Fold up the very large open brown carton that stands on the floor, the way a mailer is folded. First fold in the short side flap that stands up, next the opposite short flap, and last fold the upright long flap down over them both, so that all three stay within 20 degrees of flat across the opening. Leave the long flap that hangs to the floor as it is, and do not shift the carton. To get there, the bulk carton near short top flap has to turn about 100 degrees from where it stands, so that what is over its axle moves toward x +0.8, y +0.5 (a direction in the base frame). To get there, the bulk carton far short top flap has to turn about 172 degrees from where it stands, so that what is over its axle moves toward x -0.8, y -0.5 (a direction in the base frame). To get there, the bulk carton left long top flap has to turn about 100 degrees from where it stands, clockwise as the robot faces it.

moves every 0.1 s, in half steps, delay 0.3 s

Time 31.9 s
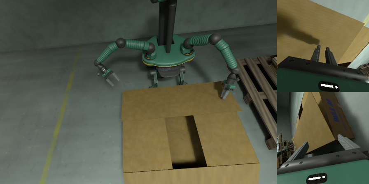C557 R413812482561559447432574503110e436733540 L664819431482588456512458410027e636719514

L499430558500502502539
L499436560
L499450554
L499466542502500500500
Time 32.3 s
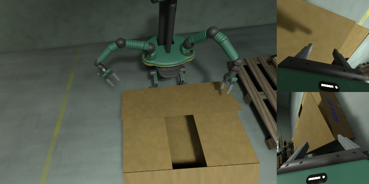C557 R413812482561559447432574503110e436733540 L663802439482588456512458410085e630709523

L500484522
L500494508
hold
hold
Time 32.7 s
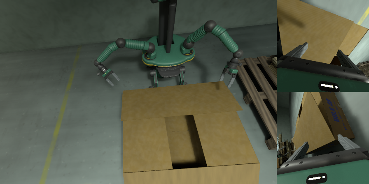C557 R413812482561559447432574503110e436733540 L663792449482588456512458410110e626702532

hold
hold
hold
hold
